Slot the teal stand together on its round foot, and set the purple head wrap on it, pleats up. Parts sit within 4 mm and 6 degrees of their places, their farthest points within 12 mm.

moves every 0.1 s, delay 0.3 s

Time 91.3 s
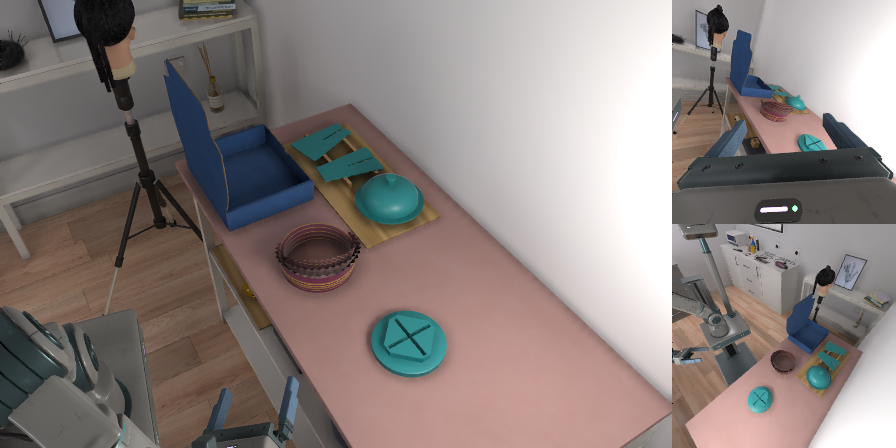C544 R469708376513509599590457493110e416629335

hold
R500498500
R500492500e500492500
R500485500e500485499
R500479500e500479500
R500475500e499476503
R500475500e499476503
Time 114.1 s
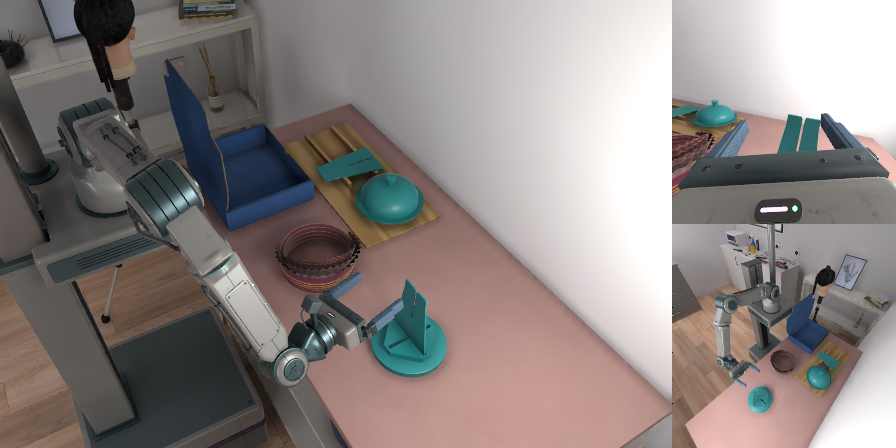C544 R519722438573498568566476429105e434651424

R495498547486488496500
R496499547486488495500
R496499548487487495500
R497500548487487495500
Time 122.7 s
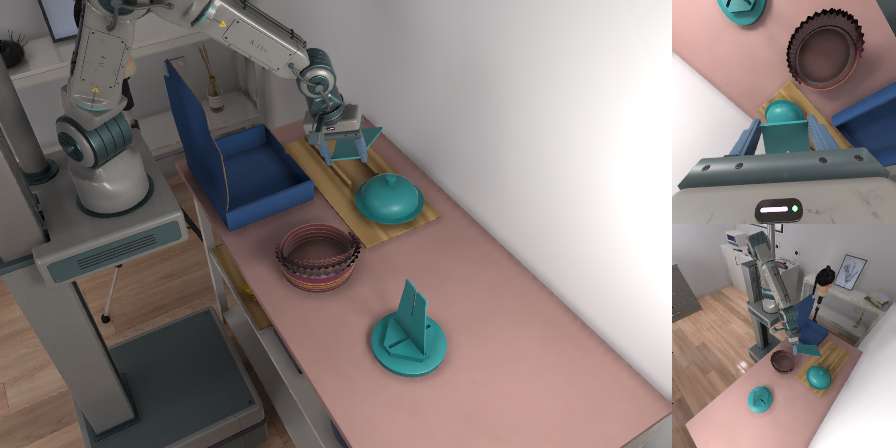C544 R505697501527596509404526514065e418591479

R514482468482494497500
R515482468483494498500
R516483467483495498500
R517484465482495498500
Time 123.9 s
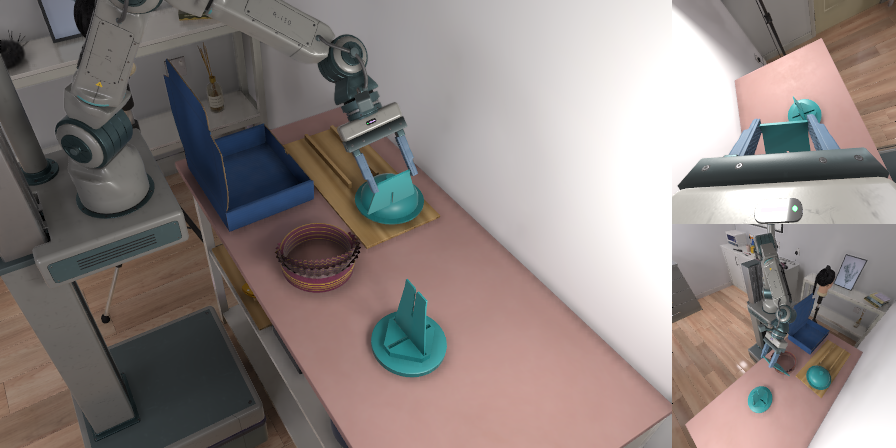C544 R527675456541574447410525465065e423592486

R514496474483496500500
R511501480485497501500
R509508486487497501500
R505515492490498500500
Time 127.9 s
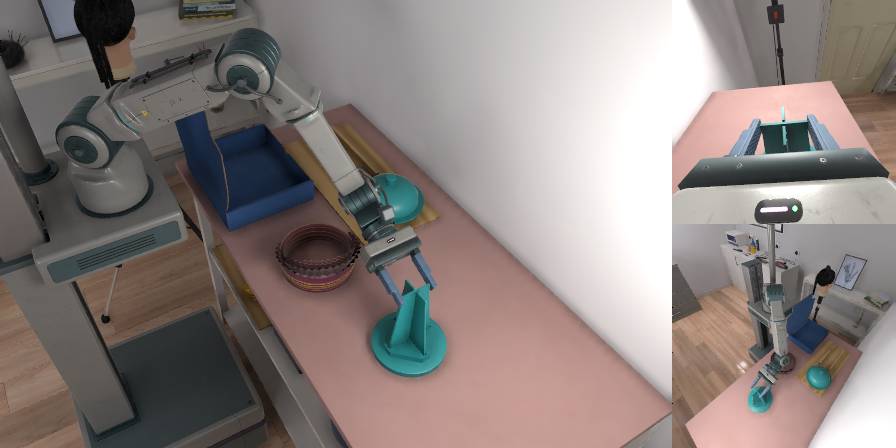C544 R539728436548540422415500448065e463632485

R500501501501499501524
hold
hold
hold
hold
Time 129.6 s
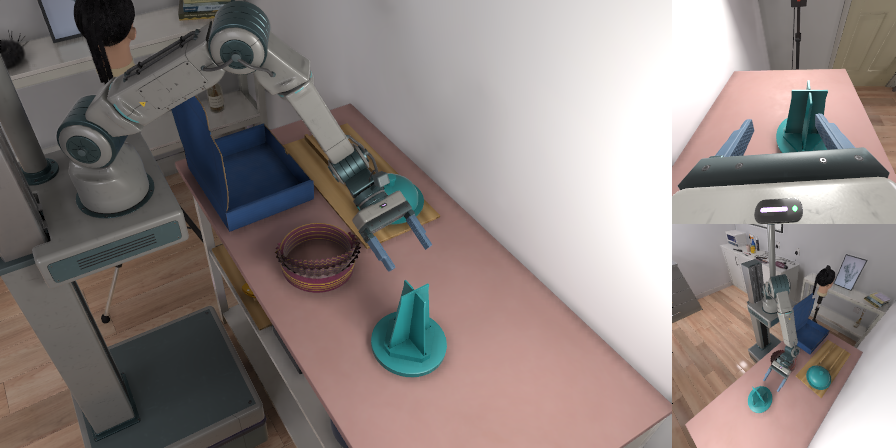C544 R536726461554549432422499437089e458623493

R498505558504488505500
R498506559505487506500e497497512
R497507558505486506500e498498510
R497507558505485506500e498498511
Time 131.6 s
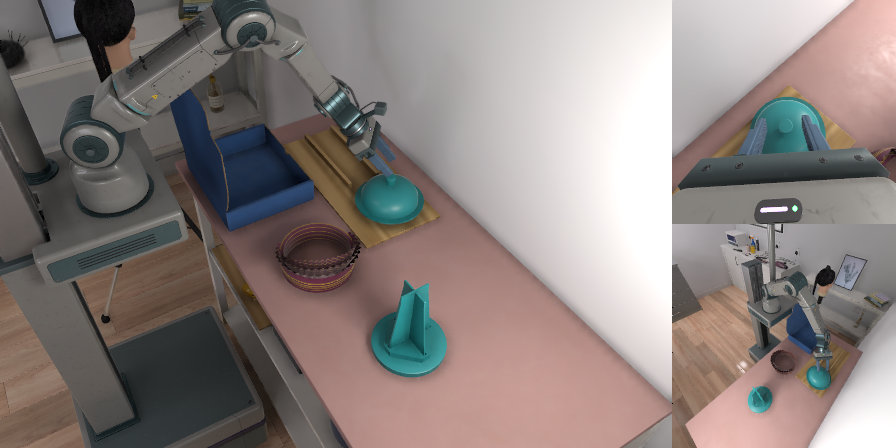C544 R533738546563577489482500402050e458624514

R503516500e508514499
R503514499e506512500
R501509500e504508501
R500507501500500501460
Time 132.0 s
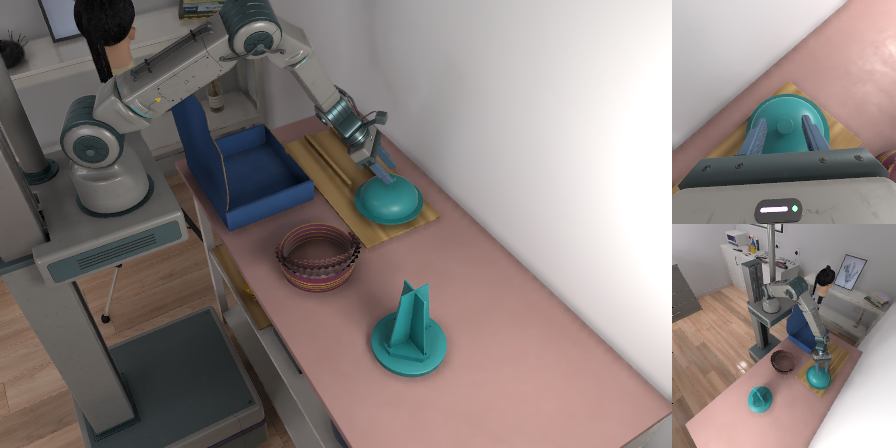C544 R534745546563577489482500402050e461629514

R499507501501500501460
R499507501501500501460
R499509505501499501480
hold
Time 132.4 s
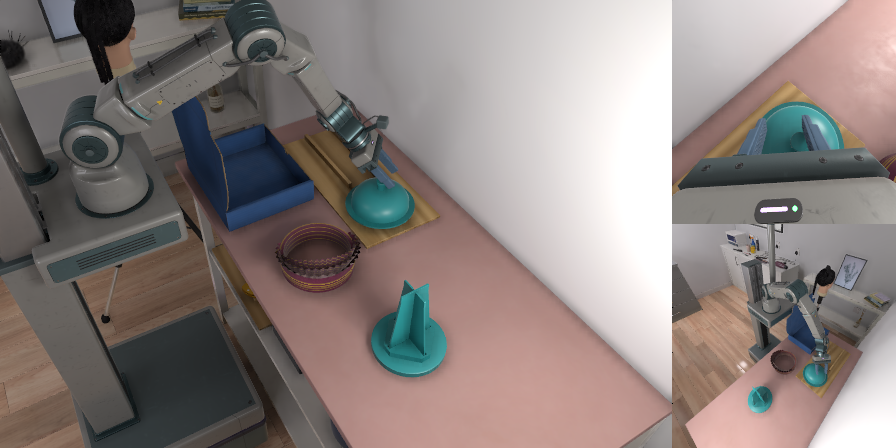C544 R535748545563577488482499402050e462632515

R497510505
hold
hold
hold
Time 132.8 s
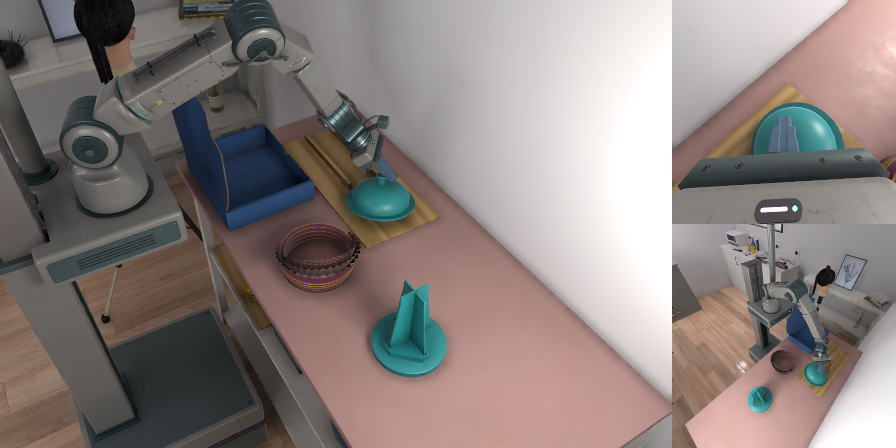C544 R535747545564576488482499402000e462631514

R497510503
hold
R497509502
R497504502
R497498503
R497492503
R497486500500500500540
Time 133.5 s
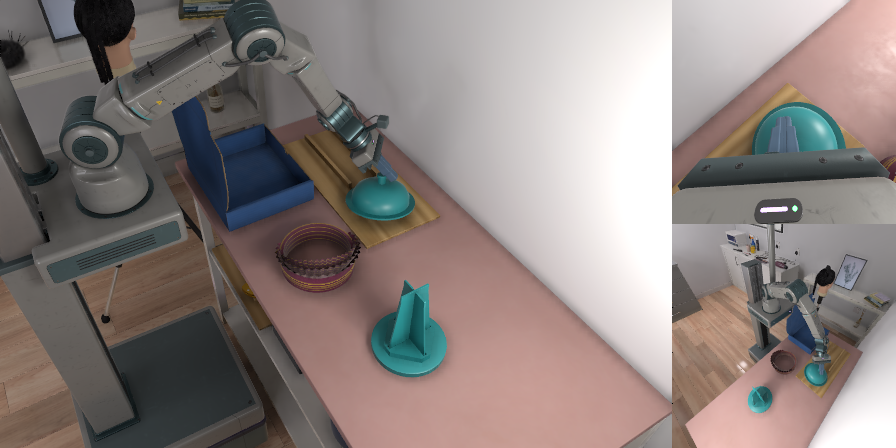C544 R535747545564576488482499402000e462631514

R491484495500500500540
R484486492500500500536
R482488491
R483491492
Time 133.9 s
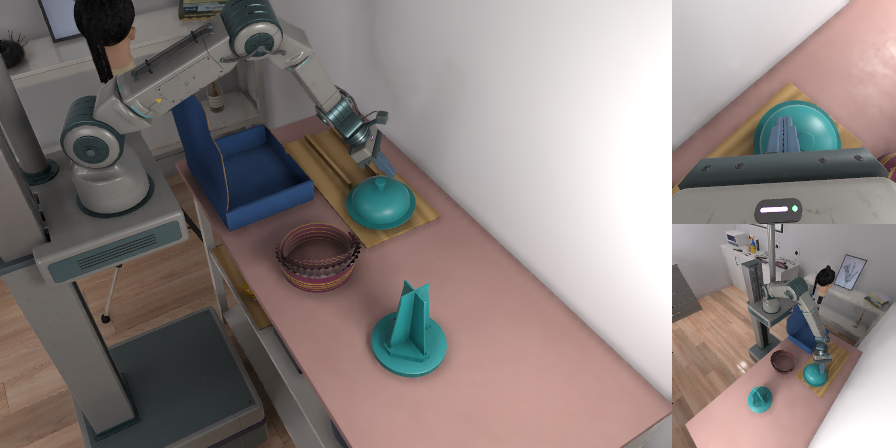C544 R534744546563577488483499402014e460628514

R490495495
R497499499
R500501501
hold
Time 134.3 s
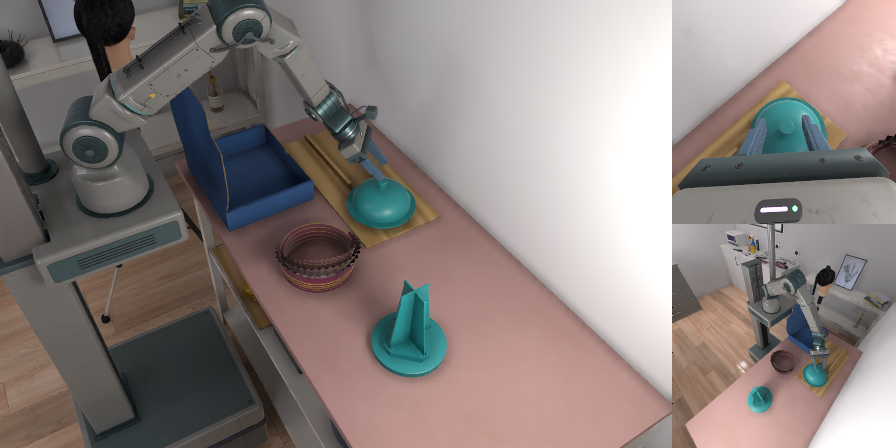C544 R527738542563577488483500402050e456621512

R500501500
R502507500
R504514500
R505518500e511516498
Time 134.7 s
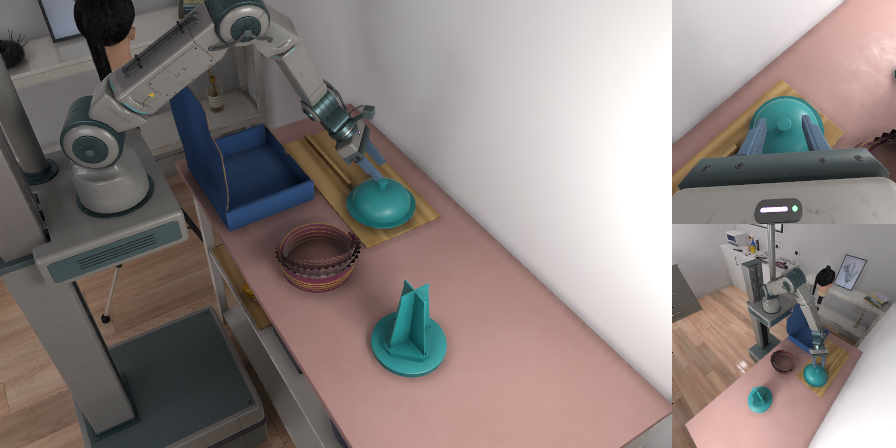C544 R526738542563577488482499402050e455620512

R505518500
R504517499
R503514500
R502508500
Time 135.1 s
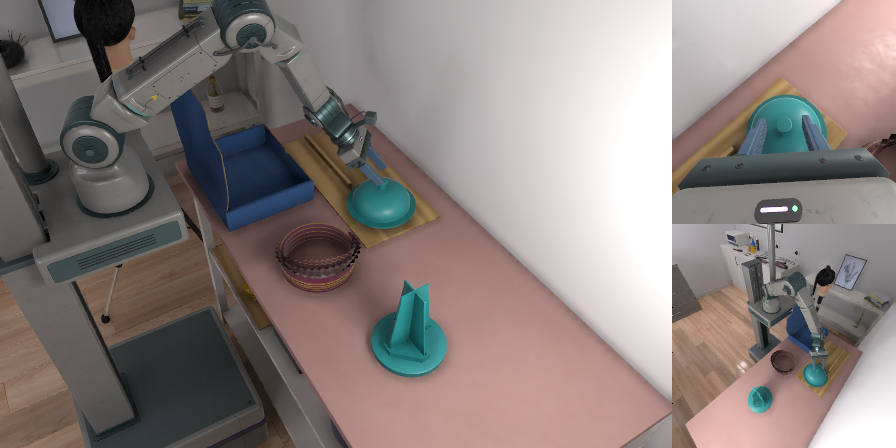C544 R527743542563577488482499402050e458625512

hold
hold
R499500500500500501460
R500501500500500501460
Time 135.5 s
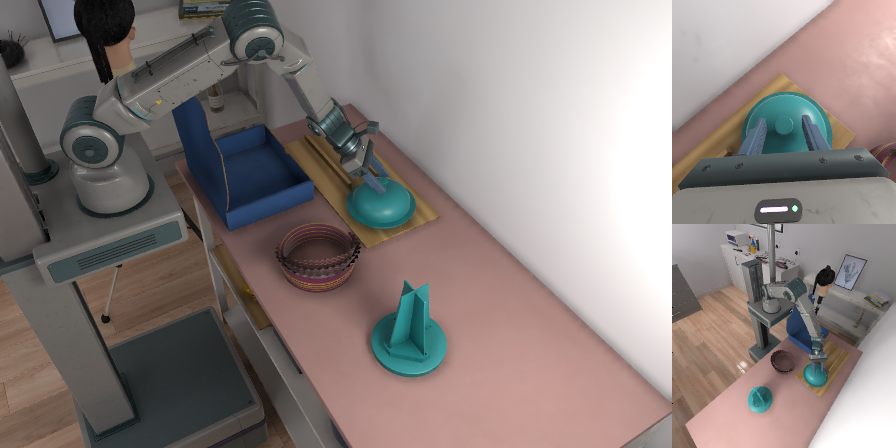C544 R529749542563577488482499402050e461630512

R501500500500500500463
hold
hold
hold
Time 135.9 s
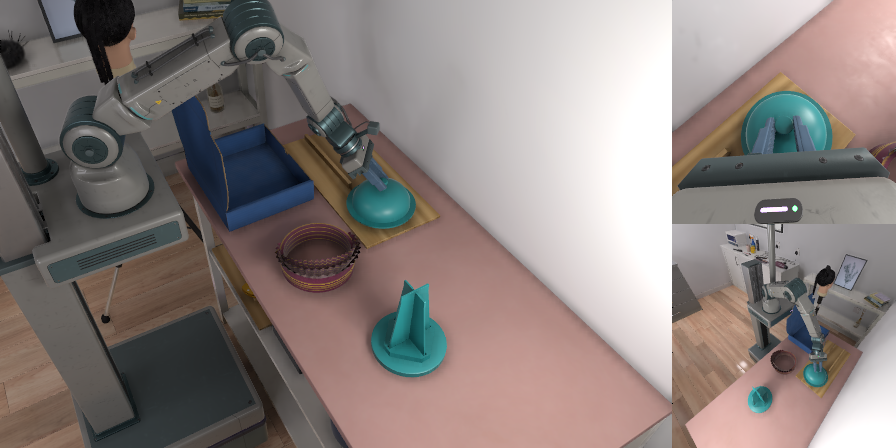C544 R529749542562577488482499402025e461630512

R500493499498500500500
R500485499495500500500
R500477499491500501500
R499473498487500501500
R499472497484500501500
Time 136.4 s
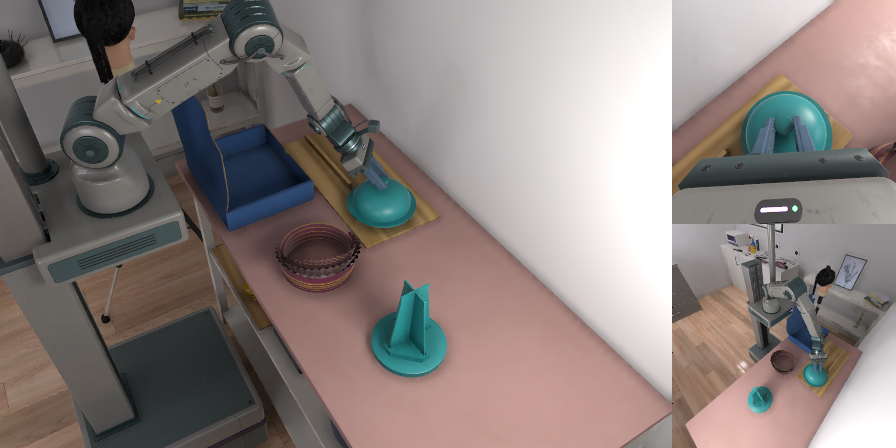C544 R529746541562577485482496402025e460628514

R499474497483500502500
R499479498483500502500
R500483497482500502500
R500486497482500502500
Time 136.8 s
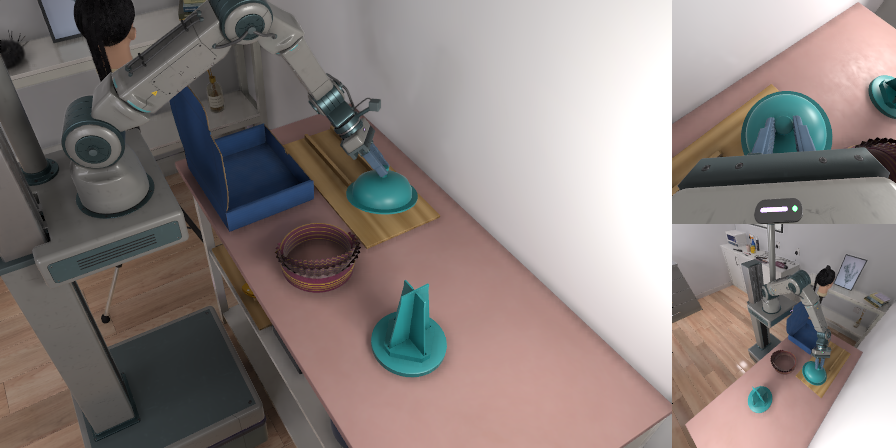C544 R529736540561574471483476404025e456623519

R499487498483500502500
R499487498483500502500
R500486497483500502500
R501484496483500502500
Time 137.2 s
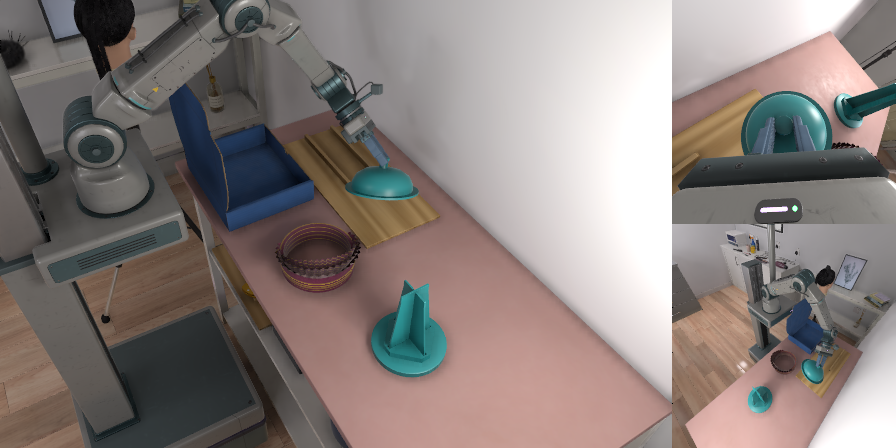C544 R529729539559565452484451414025e454623526

R503481495483500502500
R505478493484500501500e500505507
R507477493486500501500
R507479493490500501500
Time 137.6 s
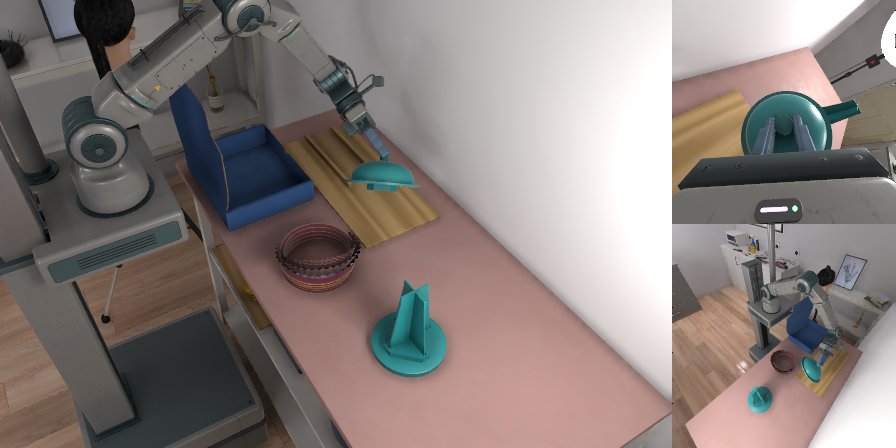C544 R529722538557553437486430429025e453626532

R506484495493500501500
R503491497
R501497499
hold
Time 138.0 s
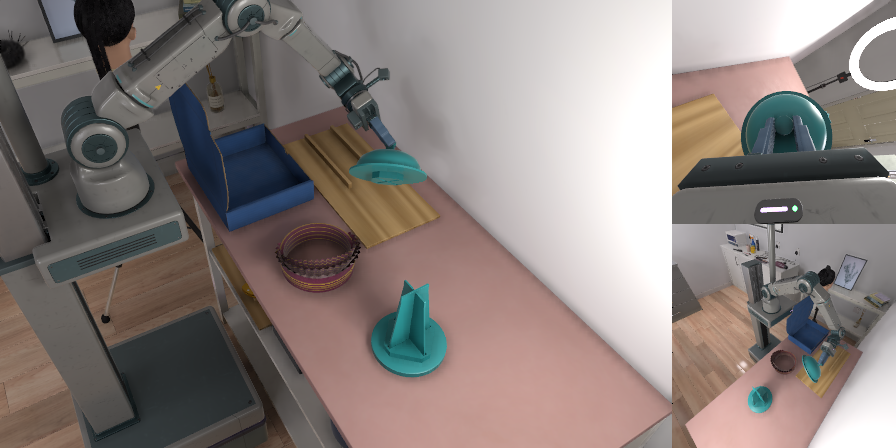C544 R532713535556541428488418444025e453627534

hold
R500496491500501500500
R501492480501501500500
R502490466505503501500
R502488456509506502500
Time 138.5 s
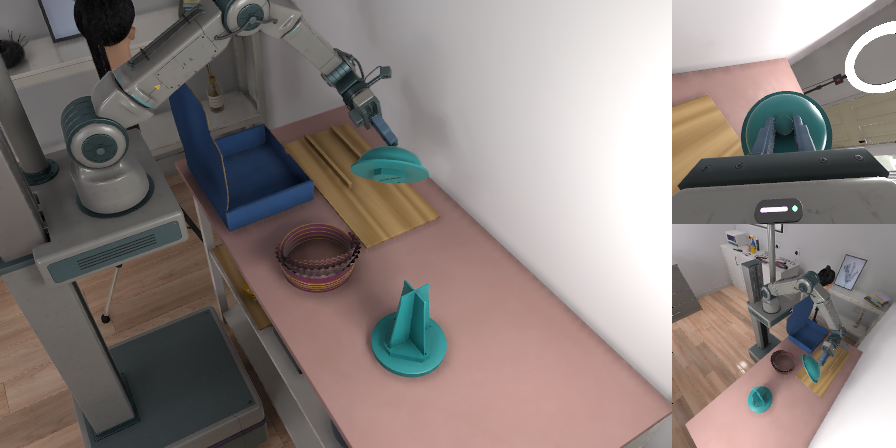C544 R533712534556540428488418445025e453627534

R503489450512508501500
R505490448513508500500e496479459
R506491447514507499500
R506492446516507498500
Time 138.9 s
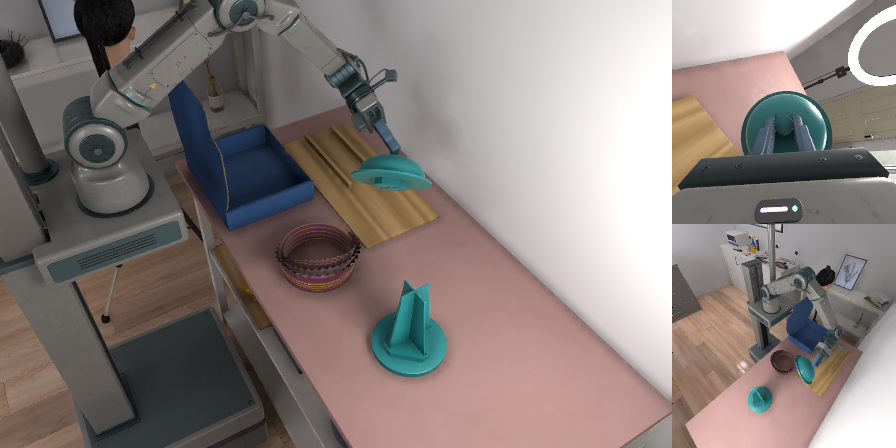C544 R533708521552547428486422439025e451620525

R506491448517506496500
R506491448516505495500
R507492448516503494500
R507492448517502493500
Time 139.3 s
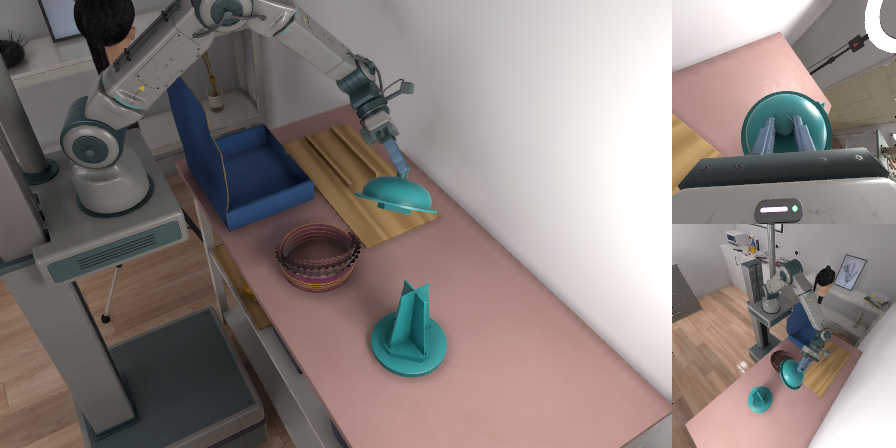C544 R536704498544562435478438425025e449611508

R505491448517501493500
R504491448516500492500
R503492449514499492500
R500493451513499493500
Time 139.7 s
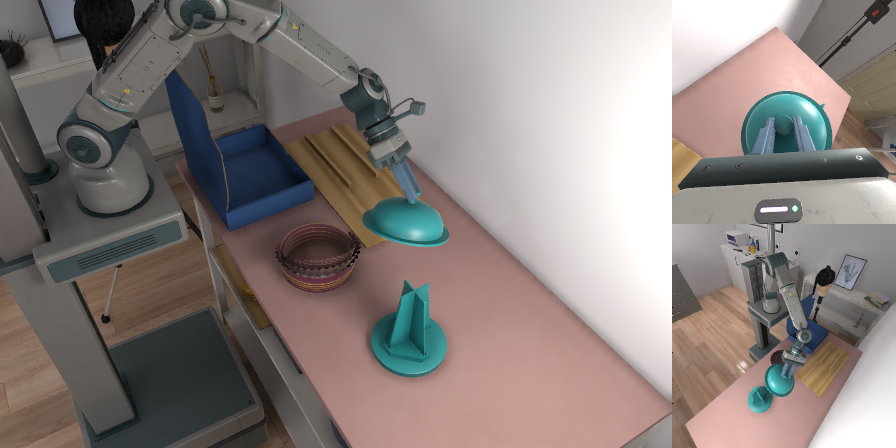C544 R539701475547573451469461413025e442605492

R498494456510499495500
R496495460508498496500
R496498467506498496500
R496500474505499497500
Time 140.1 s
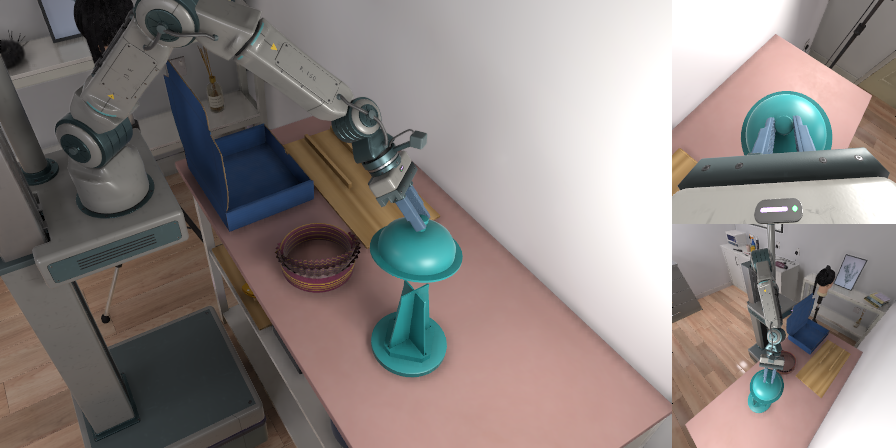C544 R540698450557577470466488407025e434602472

R498506486
R500509495501500499500
R500507500
hold
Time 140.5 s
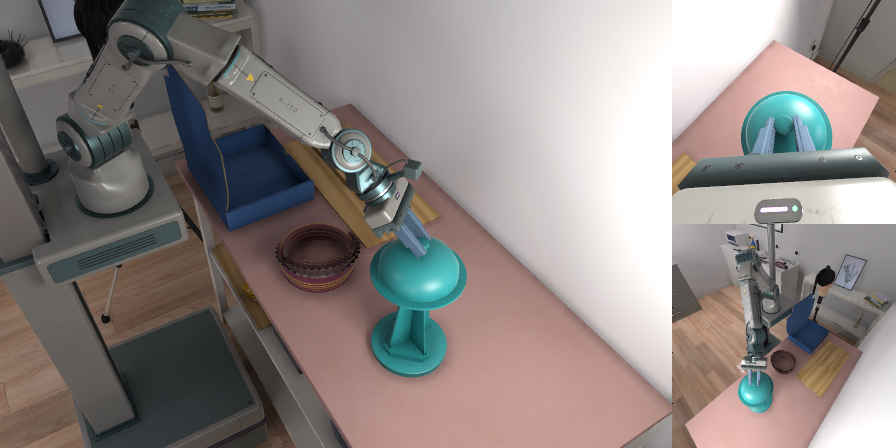C544 R539697438561576477468498405025e430604461

hold
R500499500501500500500
hold
hold
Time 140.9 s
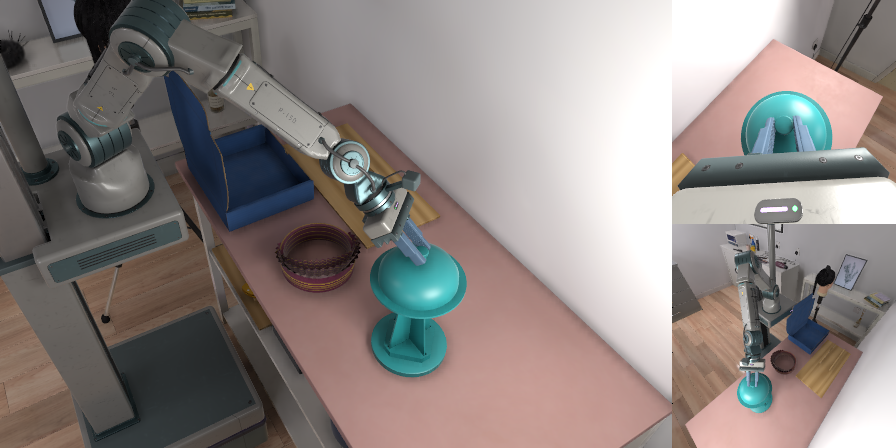C544 R538700437561576478468499405025e431605461

R499505501
R499511502500500501500
R499512501
R499509500
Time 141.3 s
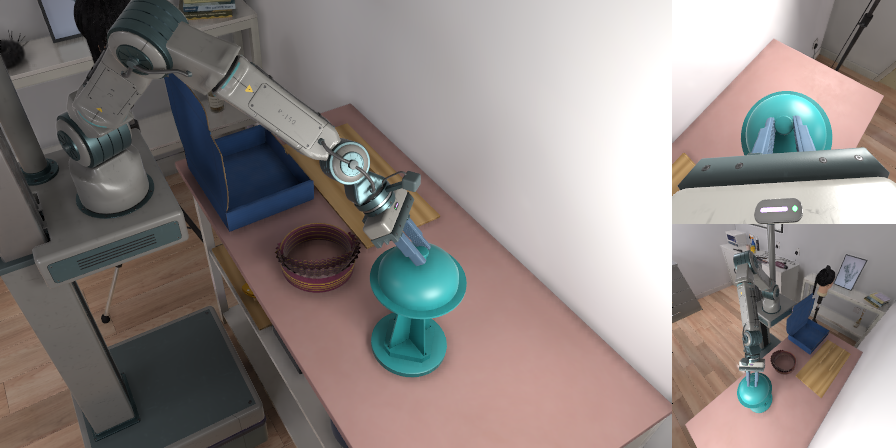C544 R539700437561576479468500405025e431605460

R500508500
R501508501
R502509501
R502511501
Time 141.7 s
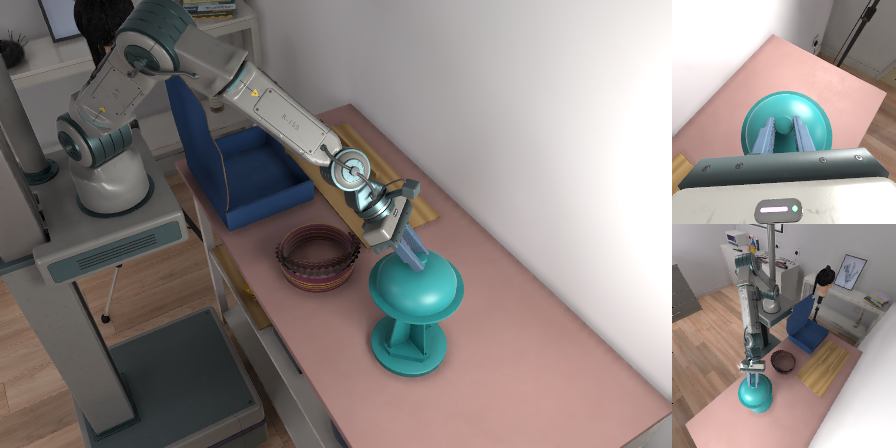C544 R538705437561577479468499405025e433607461

R502512500
R501511499
R500512499500500501500
R501511500
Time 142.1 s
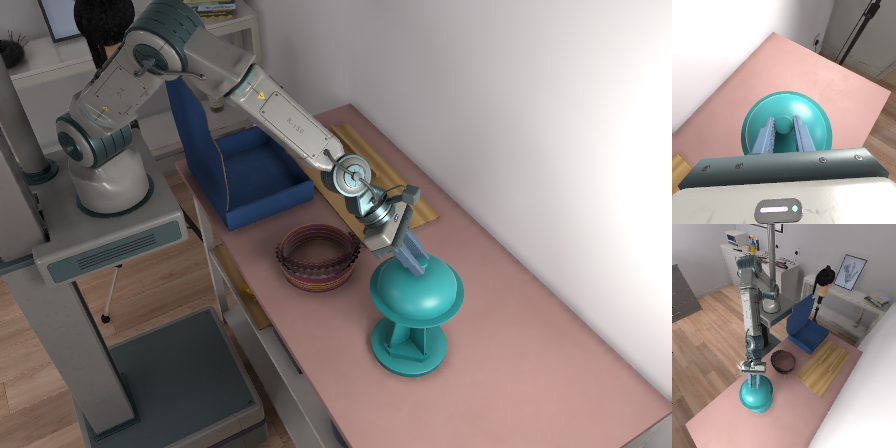C544 R539708437561577479468500405025e436608463

R500507500
R499502500
R499501500500500502500
hold
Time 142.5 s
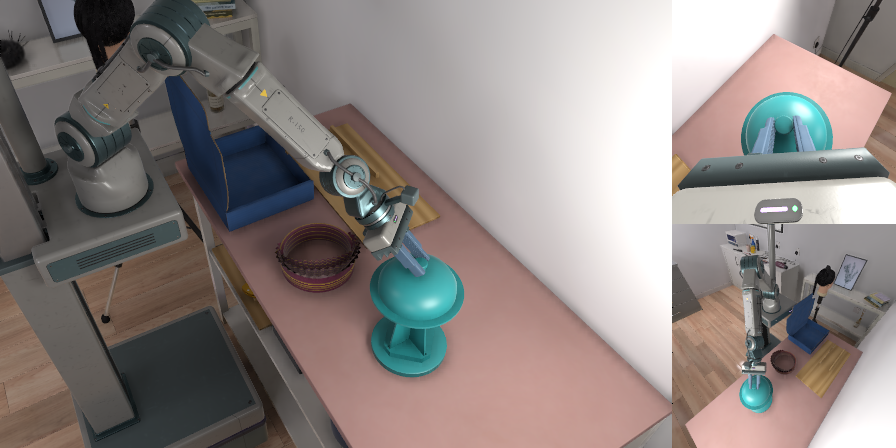C544 R539708437562576479468499405025e438608465

hold
R500501499500500501524
hold
hold
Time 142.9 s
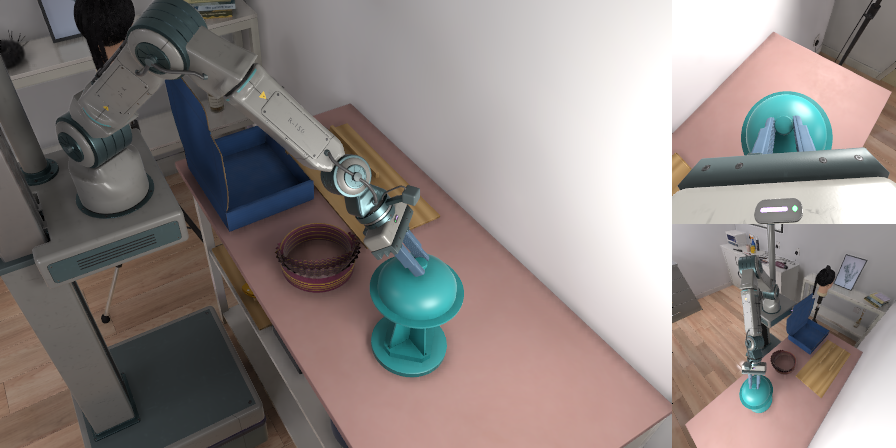C544 R539708438561576479468499405025e436608464

hold
R498496502
R495489503499500501500
R487487512497501504500
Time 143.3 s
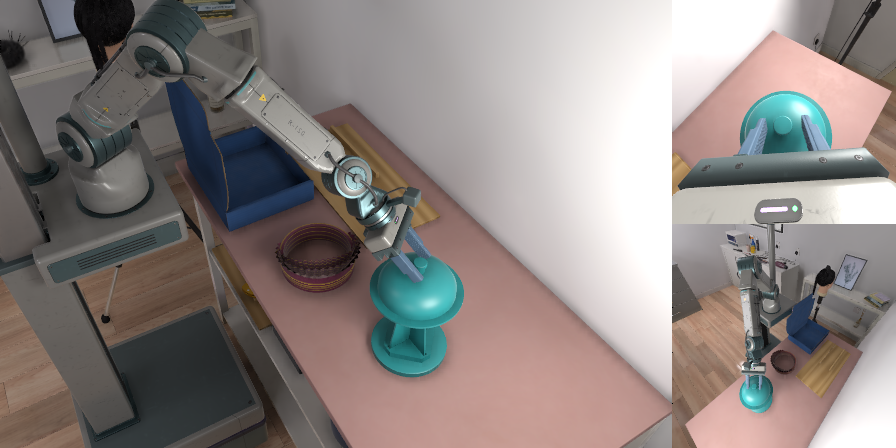C544 R539709437560577479468499405049e436608462

R476492526495502508500e491482525
R469500537494503509500e493482535
R467507541494503508500e495484537
R469513542496503507500
